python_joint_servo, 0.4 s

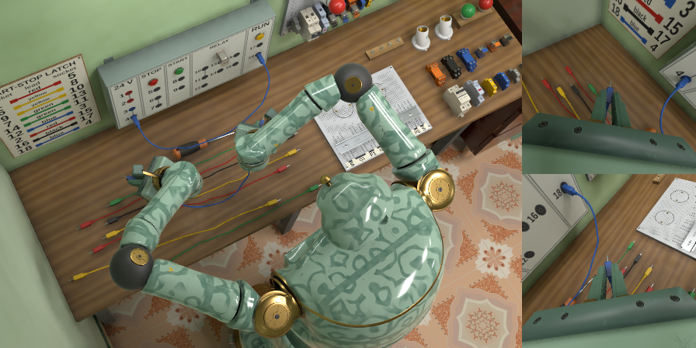R joints 124 0 -118 101 -135 118 -74, 502 -73 954, 42 -53 -73, -78 -63 1, 11. L joints 129 41 -132 117 -150 87 -90, 573 285 944, 58 35 -74, 53 -85 1, 11. Torso joints 255. Base. Camera 17 493 2606, 21 -27 -94, -60 -79 10
right.servo_j([2.159, 0.005, -2.054, 1.756, -2.362, 2.060, -1.285])
right.gripper.move(0.011)
left.servo_j([2.250, 0.719, -2.299, 2.035, -2.621, 1.526, -1.578])
left.gripper.move(0.011)
torso.move(0.255)
base.move(0.000, 0.000, 0.000)

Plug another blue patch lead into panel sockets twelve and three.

right.servo_j([2.163, 0.024, -2.053, 1.665, -2.410, 1.826, -1.504])
right.gripper.move(0.000)
left.servo_j([2.251, 0.714, -2.228, 1.948, -2.523, 1.293, -1.804])
left.gripper.move(0.000)
